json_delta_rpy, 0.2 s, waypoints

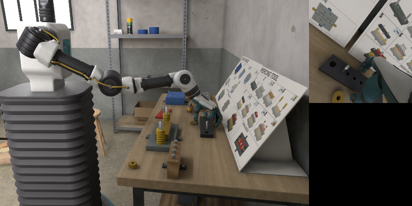R 716 -147 24, 0 0 -100, 99 -15 0, 68, tips 15 5 125, 24 88 126, 6 88 125, -10 40 66, -21 39 60. Base. Camera 507 -1142 411, -2 96 -28, 100 1 -1

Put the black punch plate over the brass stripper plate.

{"arm": {"position": {"x": 0.4, "y": -0.9, "z": -7.5}, "rotation": {"roll": 0.0, "pitch": -0.1, "yaw": 0.0}, "thumb": {"thumb_x": 0.3, "thumb_y": -0.3, "thumb_z": 0.2}, "middle": {"middle_x": 0.0, "middle_y": 0.1, "middle_z": 0.0}, "ring": {"ring_x": 0.0, "ring_y": 0.0, "ring_z": 0.2}, "little": {"little_x": 0.2, "little_y": 0.0, "little_z": 0.0}}, "base": {"forward": -0.1, "left": 0.0, "turn_left": 0.0}}
